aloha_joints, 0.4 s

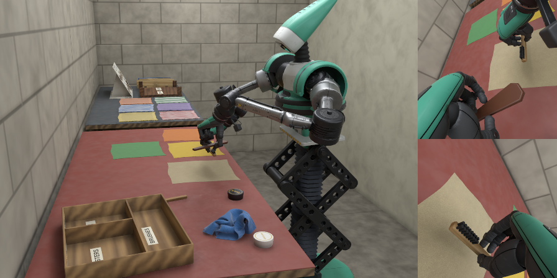R joints 70 19 -87 113 27 -113 77, 413 -20 105, -1 -36 -93, 100 -2 0, 8, tips 15 34 124, 21 58 126, 4 56 124, -13 54 121, -28 53 109. L joints 47 68 -39 117 89 -66 -20, 446 205 183, 1 1 -100, -52 85 0, 12, tips 17 -28 106, 18 -66 108, 6 -45 63, -10 -43 56, -22 -42 51. Torso joints 277. Base. Camera 705 1657 641, -16 -95 -28, -99 17 0
[0.827, 1.194, -0.688, 2.042, 1.561, -1.156, -0.351, 0.13, 0.017, -0.028, 0.106, 0.018, -0.066, 0.108, 0.006, -0.045, 0.063, -0.010, -0.043, 0.056, -0.022, -0.042, 0.051, 1.226, 0.337, -1.510, 1.973, 0.479, -1.965, 1.339, 0.09, 0.015, 0.034, 0.124, 0.021, 0.058, 0.126, 0.004, 0.056, 0.124, -0.013, 0.054, 0.121, -0.028, 0.053, 0.109, 0.277, 0.000, 0.000, 0.000]

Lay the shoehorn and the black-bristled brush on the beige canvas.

[0.802, 1.230, -0.691, 2.080, 1.460, -1.094, -0.177, 0.00, 0.017, -0.031, 0.105, 0.018, -0.061, 0.106, 0.006, -0.045, 0.063, -0.010, -0.043, 0.056, -0.021, -0.042, 0.050, 1.170, 0.314, -1.578, 1.866, 0.402, -1.903, 1.355, 0.00, 0.017, 0.042, 0.122, 0.021, 0.050, 0.123, 0.005, 0.055, 0.125, -0.013, 0.053, 0.122, -0.027, 0.054, 0.109, 0.277, 0.000, 0.000, 0.000]
